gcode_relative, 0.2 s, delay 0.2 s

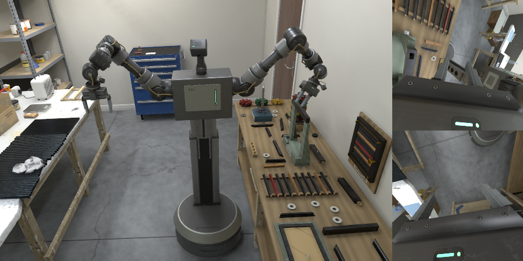R 378 -538 1357, 0 0 -100, 0 100 0, 110. L 153 574 1239, 27 -56 -78, 9 -79 60, 39. Base. Camera 1765 -27 2001, -87 -1 -49, 1 100 -5

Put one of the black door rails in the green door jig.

T2 G91 G1 X-34.6 Y13.1 Z-12.2 A7.3 B2.6 C-2.1 S38.6
